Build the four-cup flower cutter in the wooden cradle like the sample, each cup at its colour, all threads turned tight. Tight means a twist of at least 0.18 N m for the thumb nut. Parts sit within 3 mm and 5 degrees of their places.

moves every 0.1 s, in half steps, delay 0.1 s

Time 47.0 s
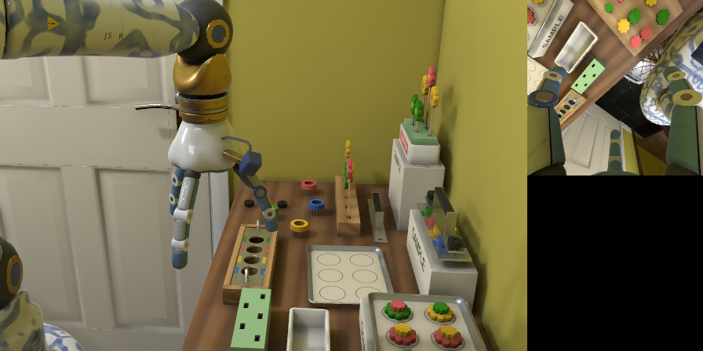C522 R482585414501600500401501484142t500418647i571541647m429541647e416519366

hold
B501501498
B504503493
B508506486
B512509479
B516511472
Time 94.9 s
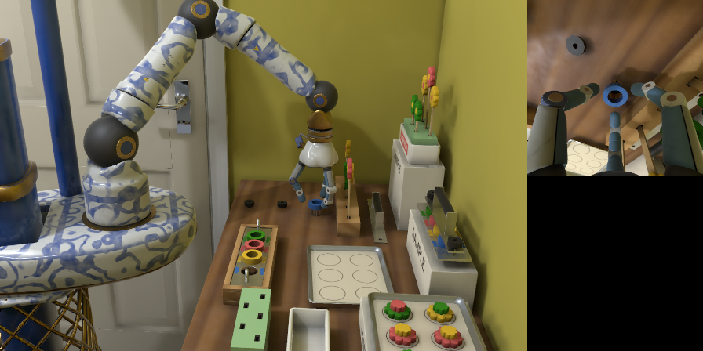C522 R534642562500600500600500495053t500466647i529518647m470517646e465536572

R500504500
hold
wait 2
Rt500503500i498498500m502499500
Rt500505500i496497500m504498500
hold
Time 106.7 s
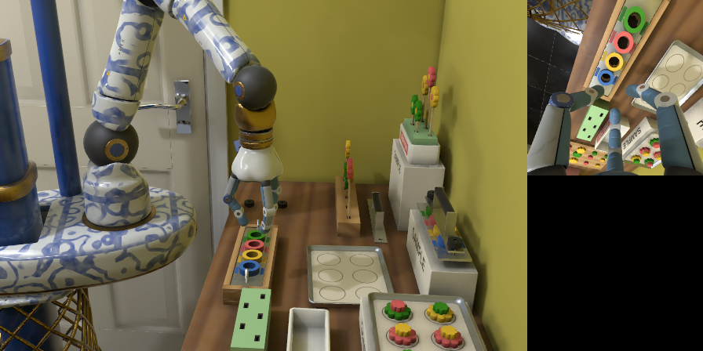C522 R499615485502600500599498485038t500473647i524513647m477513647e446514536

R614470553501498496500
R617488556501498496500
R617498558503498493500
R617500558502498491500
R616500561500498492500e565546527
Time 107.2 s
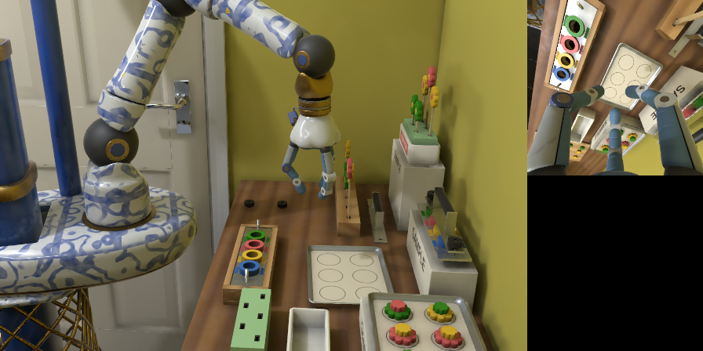C522 R528607499506600501599494487037t500473647i522513647m477513647e460521543

R613502567501498494500
R607502579503498493500
R597502587502498491500
R582500601500498492500
R565502611501498494500
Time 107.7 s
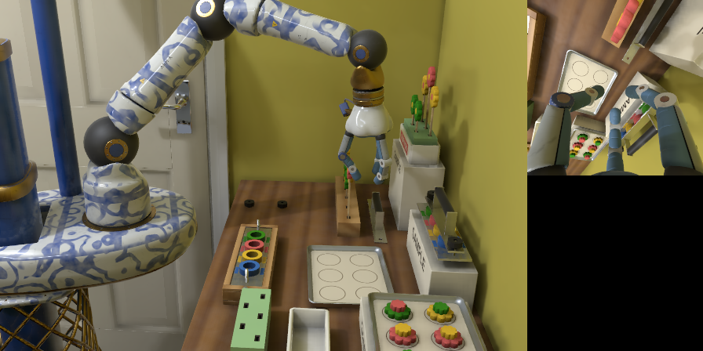C522 R557607517511599501599489488037t500473647i522513647m477513647e476534549

R546502615501498494500
R530504610e504524546
R519512596501500496500
R517520576
R510524547
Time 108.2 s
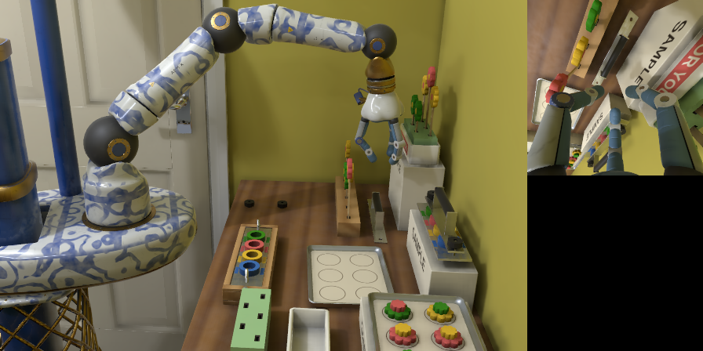C522 R569608546515599501598485489037t500473647i522513647m477513647e480541559

R505528521
R502518508
R500506502
hold
hold
R498516498
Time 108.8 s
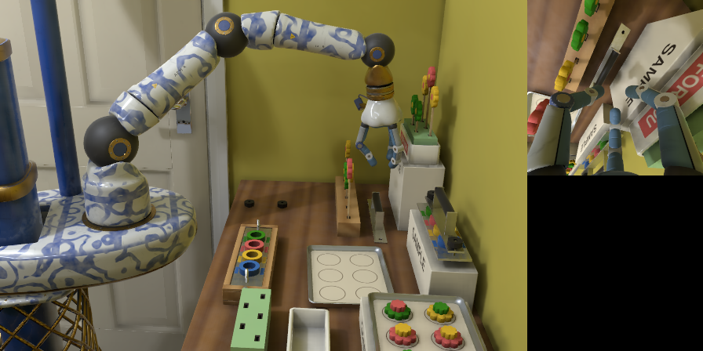C522 R571613552516599502598485489037t500473647i522513647m477513647e481544562

R498534498498500502500
R500546498497500503500
R499550496497502503500
R498550498497502503500
R498550498497502503500
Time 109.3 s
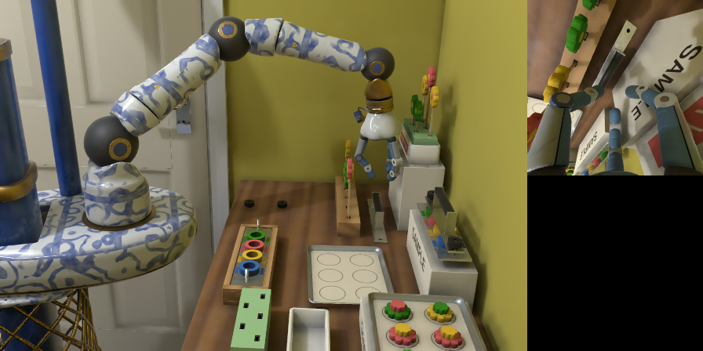C522 R571622552514599500598486489037t500473647i522513647m477513647e482546563

R500548500
R500542498
R500534498
R498526500e506512507
Re502508508
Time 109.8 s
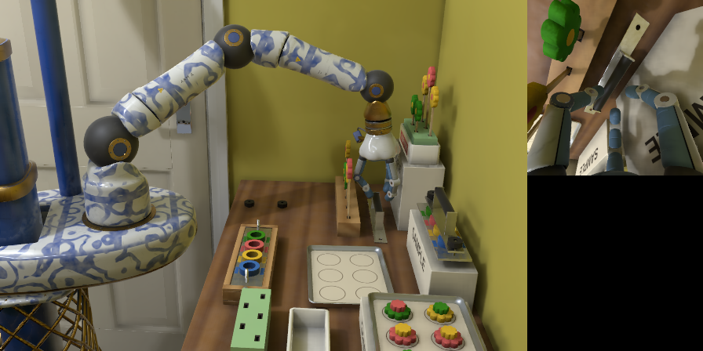C522 R570634552513599498599487488037t500473647i522513647m477513647e484551565

R500504500
R500500498
hold
hold
R500504500
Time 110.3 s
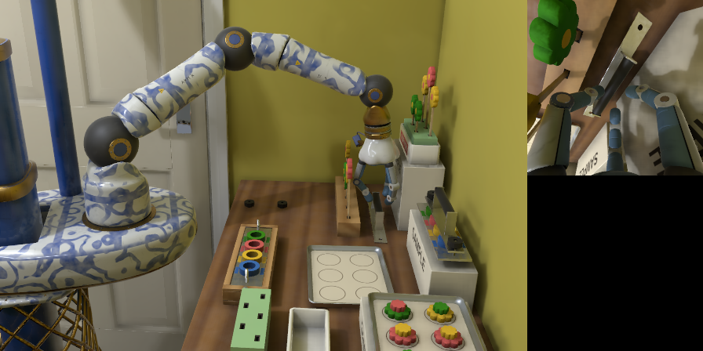C522 R570636552513599498598487488037t500473647i522513647m477513647e485552566

R500508500
R500512500
R500512500
R500512500
R500510500
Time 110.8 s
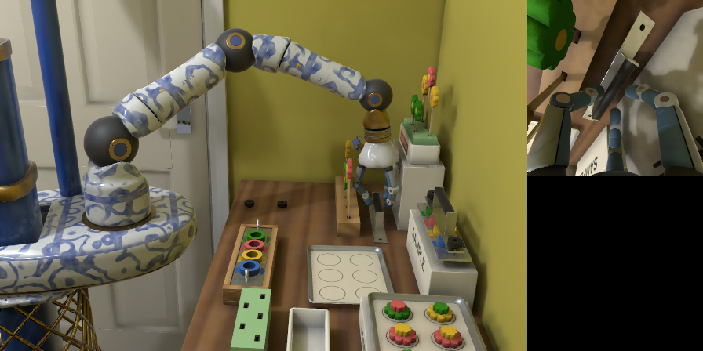C522 R570638552513599498599487488037t500473647i522513647m477513647e485553566

R500510500
R500510500
hold
R500502500
hold
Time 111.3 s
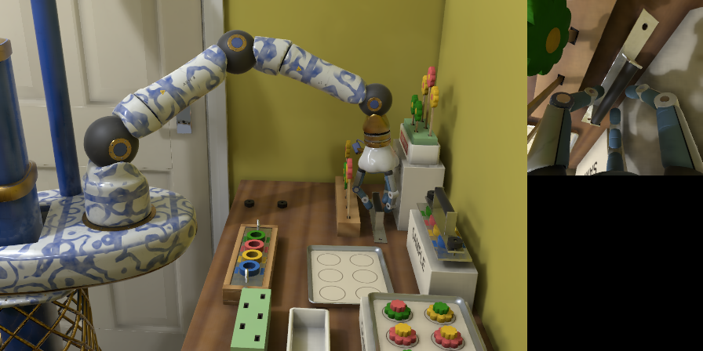C522 R570641552513599498598487488037t500473647i522513647m477513647e486554566

hold
Rt500504499i498499500m503498500
Rt500506499i496498500m505497500
Rt500506500
Rt500505500i496497500m505497500
Rt500499500i496497500m504497500
Rt500502499i499499499m502499499
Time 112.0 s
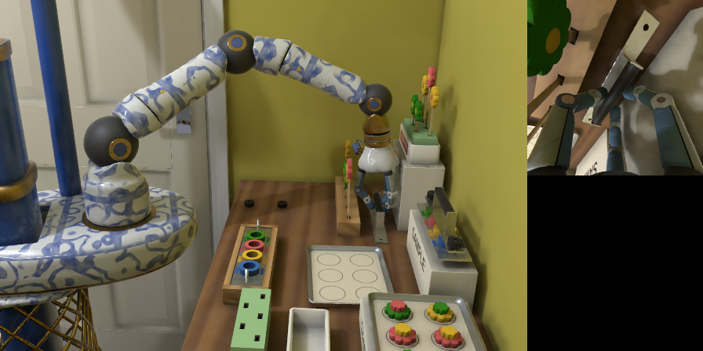C522 R570641552513599498598487488026t500479647i518511647m482511647e486554566

Rt500506498i495497498m505496497
Rt500511496i492495496m509494495
Rt500512495i490493494m510493494
Rt500510496m509493495
Rt500511495i494493496m507493496
Ri494494497
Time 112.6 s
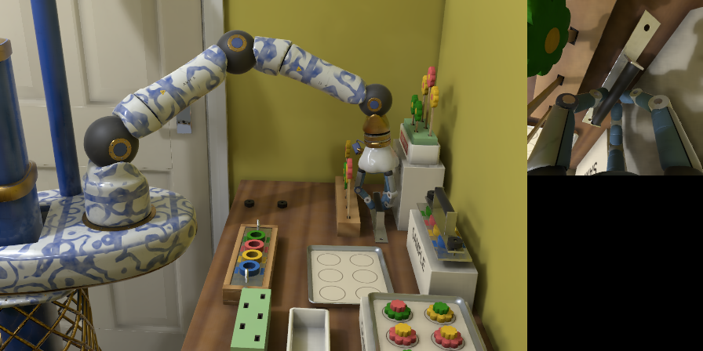C522 R570641552513599498598487488016t500480646i511509644m489509644e486554566

Rt500511496i495494498
R500496498
R500476498
R500450500
R500422500
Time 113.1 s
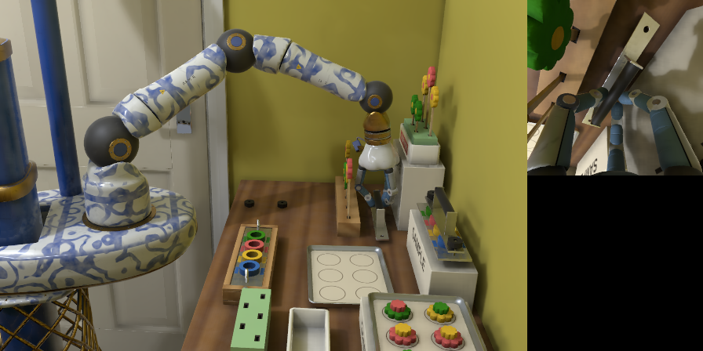C522 R570637552513599498599487488015t500480647i510509644m491509644e485553566

R500402498
R498390490
R493396477e487470480
R486426444e489470476
R476460411e489470468
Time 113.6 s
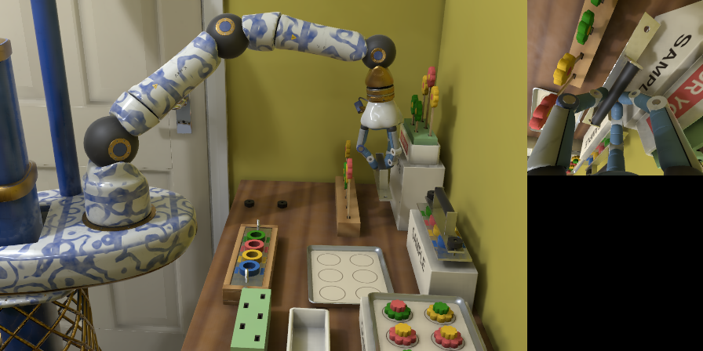C522 R570612548513599498598487488014t500480647i510509644m491509644e481544562

R472482391e489470461
R470494390e493474461
R470500390e497478460
R469500388e499484457
R471498388e502488454
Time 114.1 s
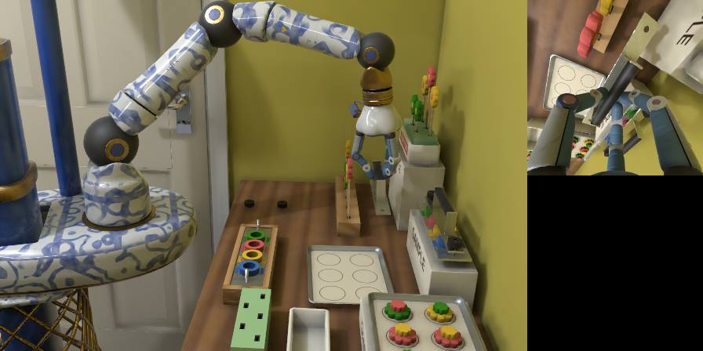C522 R561609519513599499598487488014t500480647i510509644m491509644e478537552

R466498391e500488455
R446498405500498500500e482476465
R423498429
R402498462498500500500
R390498493
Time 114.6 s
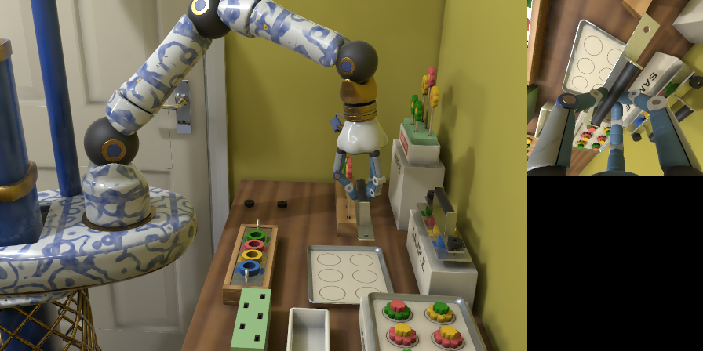C522 R546609495513599499599487489014t500480647i509509644m491509644e474531542

R385498507
R383498507e401446497
R385498507
R385500509
R385506507
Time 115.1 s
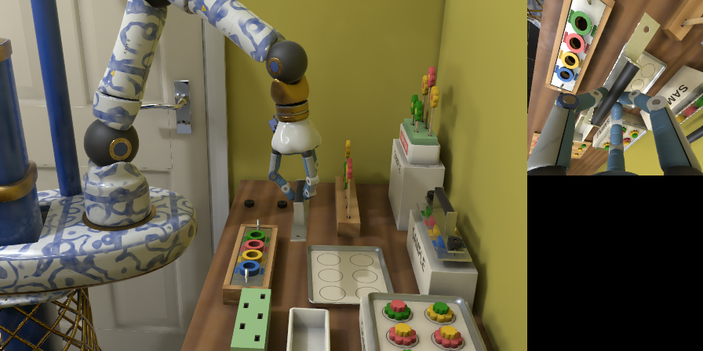C522 R516609496514599498598486489014t500480647i509509644m491509644e448515540

R393518507
R425540504
R458558505
R483556508
R495542503
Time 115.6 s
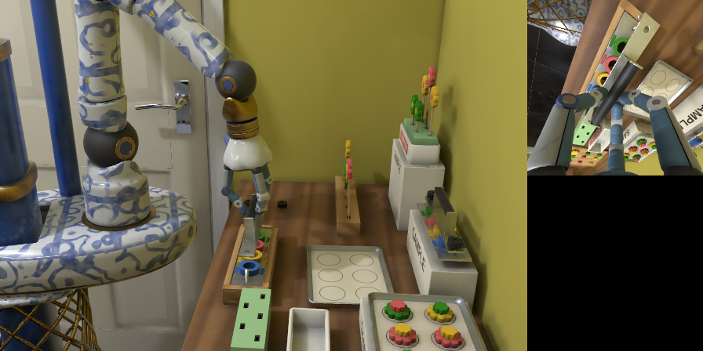C522 R496619498513599498599487489014t500480647i509509644m491509644e424510523

R500522498
hold
hold
hold
R502502500502498508500e542508544
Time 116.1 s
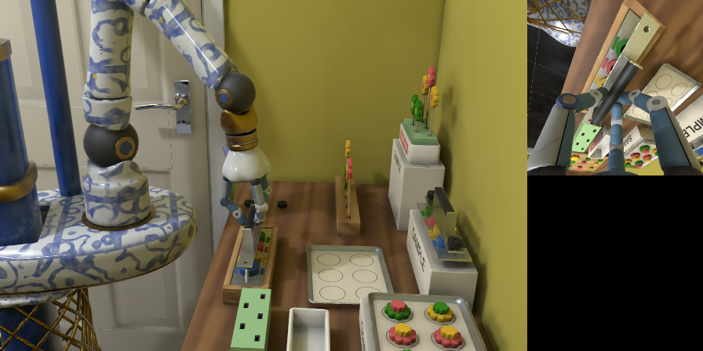C522 R495623498513599498599487489014t500480647i509509644m491509644e431511530

R506508501503498514500e575518570
R511508504502500510500e558516549
hold
hold
hold
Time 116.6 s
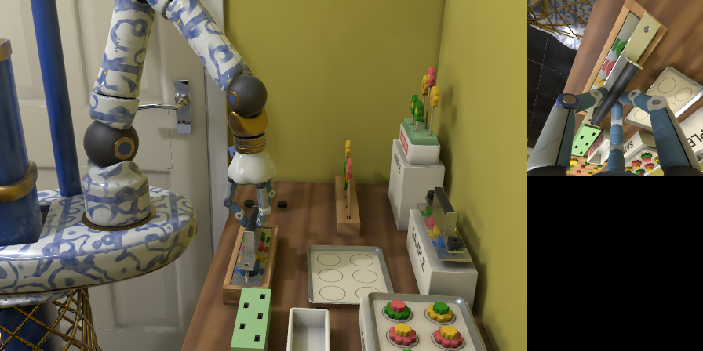C522 R496624498506600500599494489014t500480647i509509644m491509644e442513540

hold
R500502500
R500504500
R500506500
R500508500
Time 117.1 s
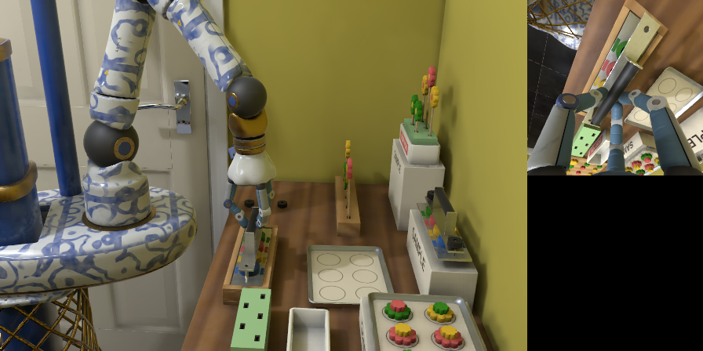C522 R496625498506600500599494489014t500480647i509509644m491509644e442513540

R500508500
R500510500
R500510500
R500510500
R500510500
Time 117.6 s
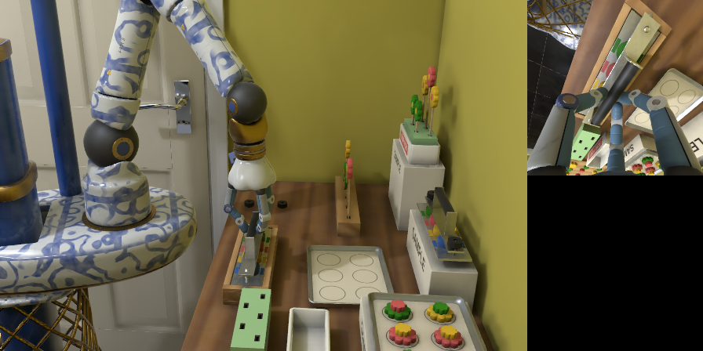C522 R496628498506600500599494489014t500480647i509509644m491509644e445514541

R500510500
hold
R500498500
hold
hold
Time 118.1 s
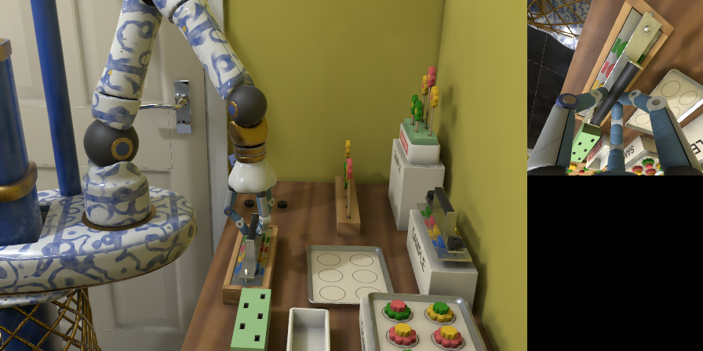C522 R496629498506600500599494489014t500480647i509509644m491509643e446514541

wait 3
Rt500510495i497495497m503494497
Rt500505497i502498500m498497500
Rt500499499i509501502m491501502
Rt500496500i512503503m488503503
Rt500496500i512503503m487503503
Rt500497500i509503502m490503502
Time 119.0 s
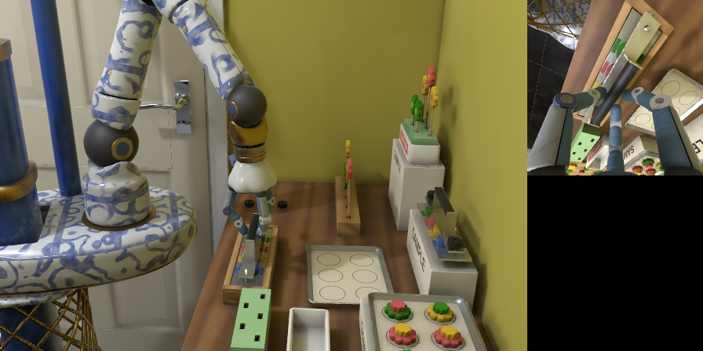C522 R496629498506600500599494489026t500477647i517511646m483510645e446514541

Rt500499500i503501501m496502501
Rm500501500
Ri499500500
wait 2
R500480502t500497500i502501500m498501500
R503460512
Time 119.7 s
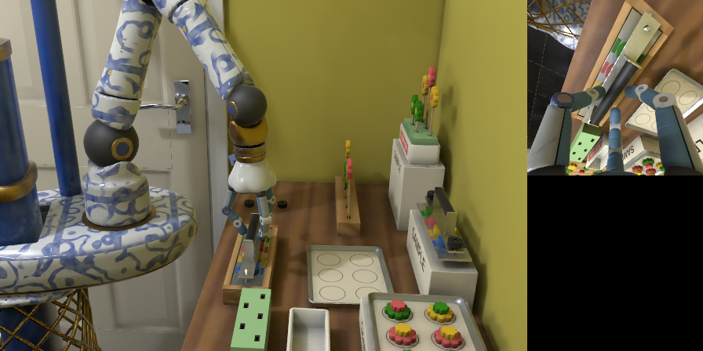C522 R496628498506600500599494489034t500475647i522512647m478513647e446514541

R507454541500496500500
R515458570498492502500e443486484
R522470598498488502500e460492494
R525482615499484504500e481498514
R527492623501480504500e500504537
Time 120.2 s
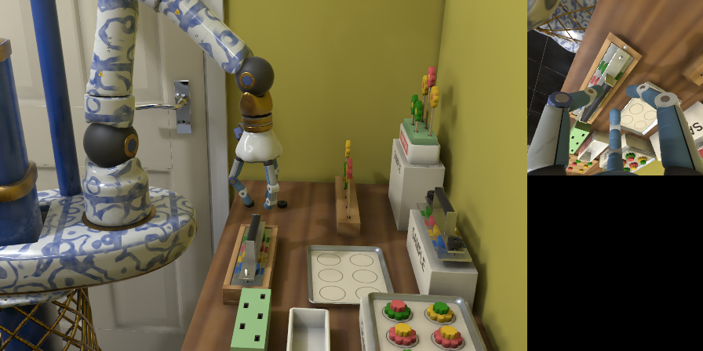C522 R500618515505600499600495496039t500472647i524513647m476514647e433511538

R528496625501476504500e510508555
R526500625500476502500e514512564
R528504625500476502500e517518568
R528510625503476503500e524524571
R527520623503476503500e528530572
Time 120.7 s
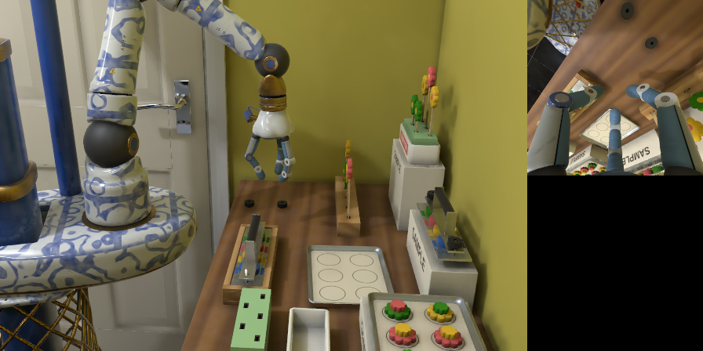C522 R508618548502600498599498516039t500472647i524513647m476514647e435514552

R524540607503480503500e532534569
R520556590502482502500e537538564
R514566556502486502500e535534550
R506568527504490501500e534528533
R504558509
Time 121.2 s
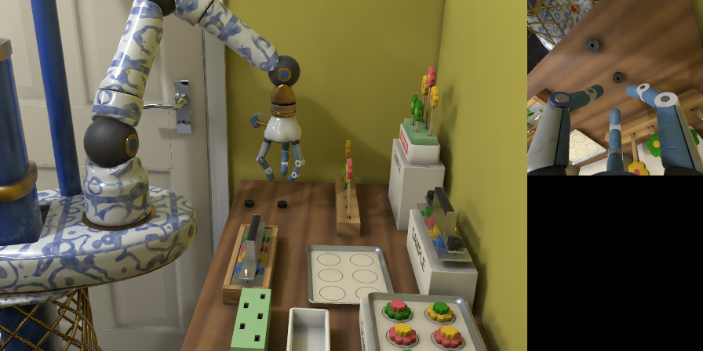C522 R513630571500600499595501532039t500472647i524513647m476514647e443523570

R500542502
R500522500
R500508500
hold
hold
R500514500
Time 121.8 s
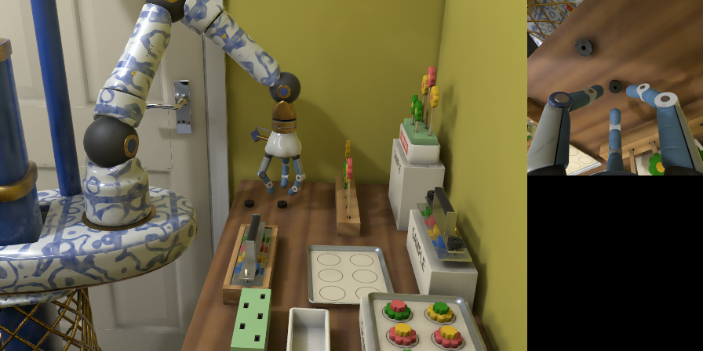C522 R513638572500600500594500533039t500472647i524513647m476514647e448526574

R500530500
R500538500
R500536500
R498528500
R498522498
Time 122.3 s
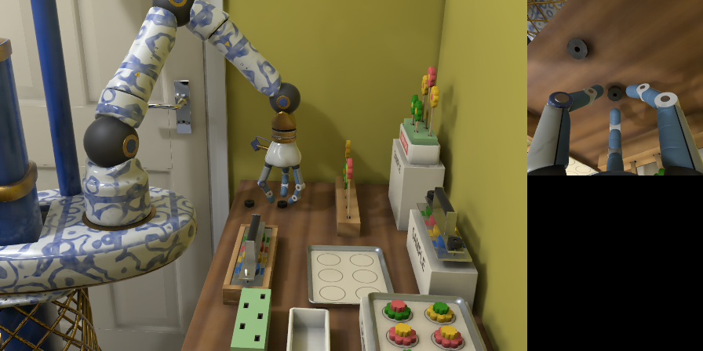C522 R513645572500600500594500533039t500472647i524513647m476514647e451529576

R500512500
hold
hold
hold
Rt500506500i495497500m504497500
hold
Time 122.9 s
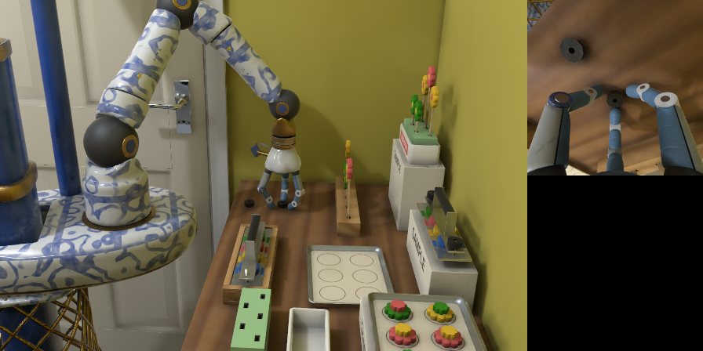C522 R513648572500600500594500533039t500472647i524513647m476514647e453531576

Rt500506500i495497500m504497500
Rt500506500i495497500m505498500
Rt500506500i495497500m505498500
Rt500506500i495497500m505498500
Rt500501500i498499500m502499500
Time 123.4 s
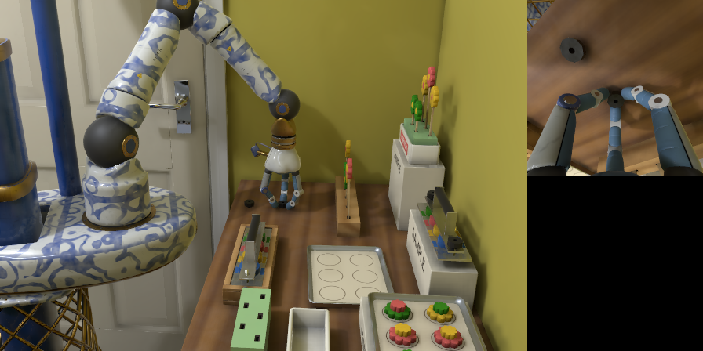C522 R513648572500600500594500533023t500481647i517510647m482511647e453531576

Rt500504497i493496496m505496497
Rt500508495i488493493m511493494
Rt500512494i485491491m514492492
Ri486492492
hold
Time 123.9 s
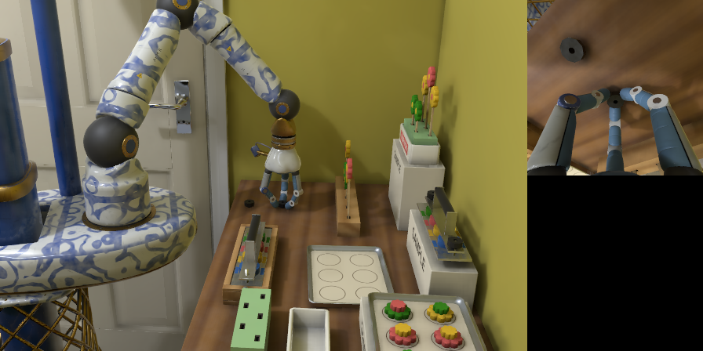C522 R513648572500600500594500533019t500483646i515508646m484509646e453531576

Ri486493493
Rt500510496
hold
R500488498
R500468498
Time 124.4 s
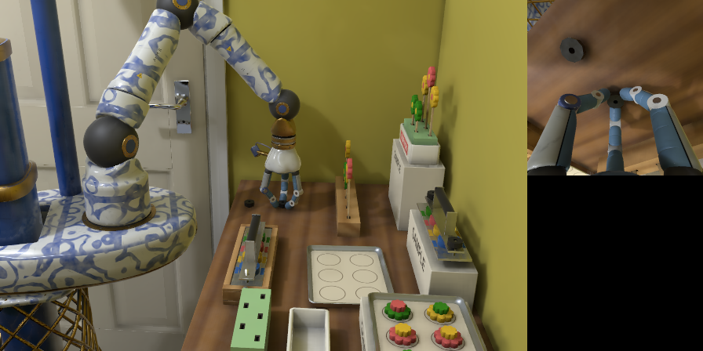C522 R513648572500600500594500533019t500483646i515508646m484510646e453531576

R500442498500494500500
R497420495500486500500e461466472
R493406477500480500500
R486400454498472500500
R477414425498464500500i486494493m513491493
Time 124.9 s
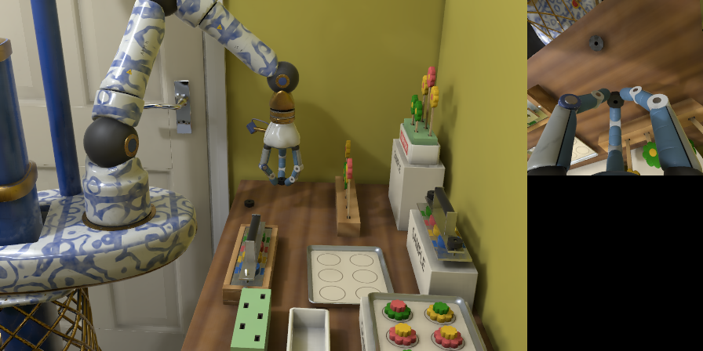C522 R512629568500600501590500544019t500483646i515508646m484510646e445523569

R470440402500460500500
R465468387500460500500
R464490381498462500500
R462506383498464500500
R465520389498470500500
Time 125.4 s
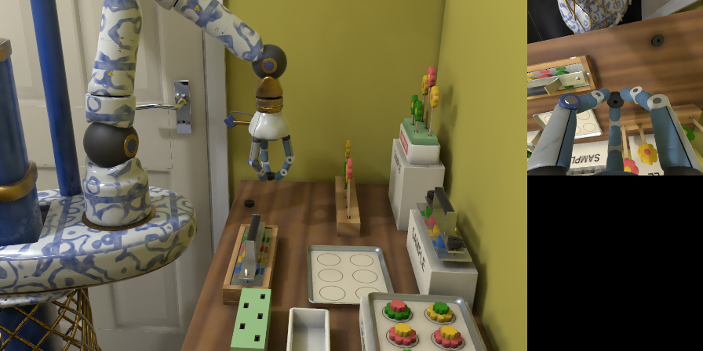C522 R503618541501600501569499572019t500483646i515508646m483509646e435512544

R472534412498480500500
R480546439498488500500
R488550464e538512541
R497544484e540514542
R499530496
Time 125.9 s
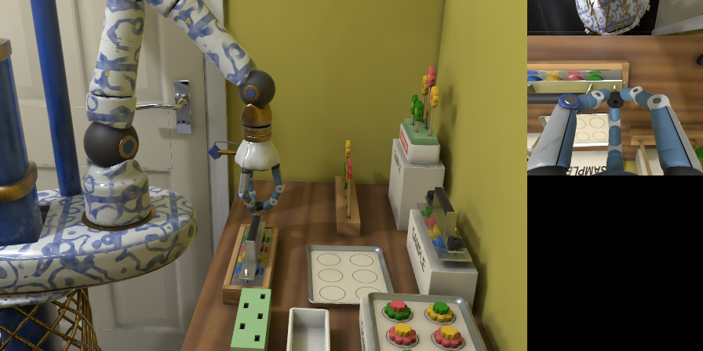C522 R497628523500600500559499581019t500483646i515508646m483509646e437512541

R500514498
R500502500500500500500
hold
Rm514493492
hold
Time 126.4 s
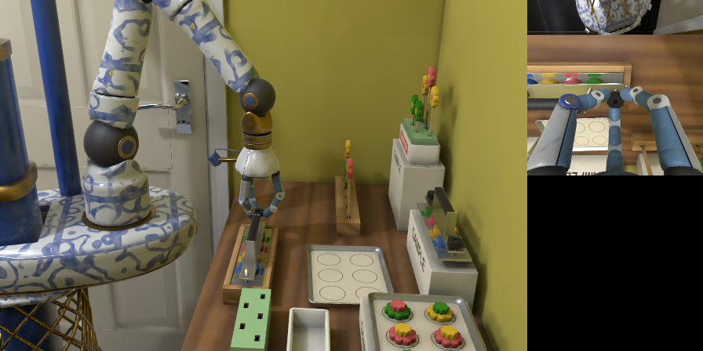C522 R497631523500600500559500581019t500483646i515508646m483509646e441513544

R500500500
R500502500
R500506502
R500508502
R500510500
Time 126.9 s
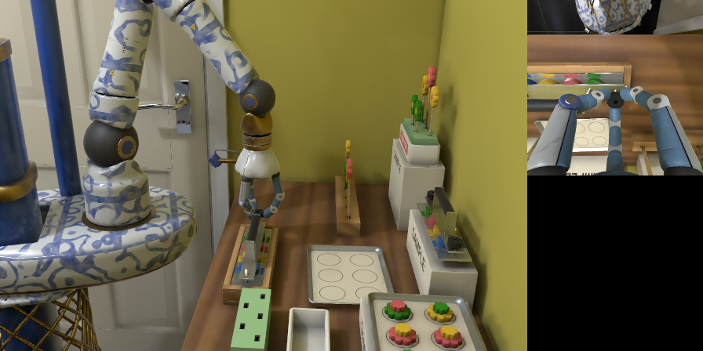C522 R497632523500600500559500581019t500483646i515508646m484510646e441514545

R500510500
R500510500
R500510500
R500510500
R500508500
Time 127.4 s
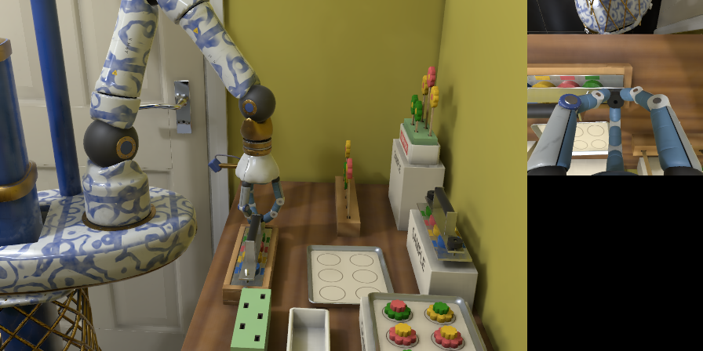C522 R497635524500600500559500581019t500483646i515508646m484510646e444514546

R500506500
R500500500
R500498500
hold
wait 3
R500500500500538500500t500521488i474487483m526485483
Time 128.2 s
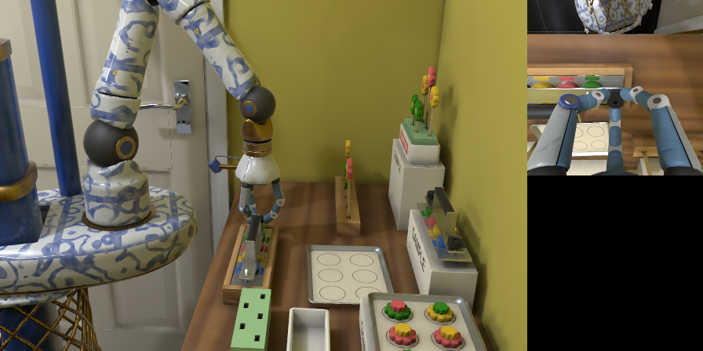C522 R497635523500600500559500581019t500483646i515508646m484510646e444515546

R500500500500578500500t500533476i460479463m539477464
R500500500500594502500t500539468i454476449m545473450e507510533
R500500500500596502500
R502500500498596500500t500537470m543471450
R500498500498588500500t500529480i459484465m535475467e507514541
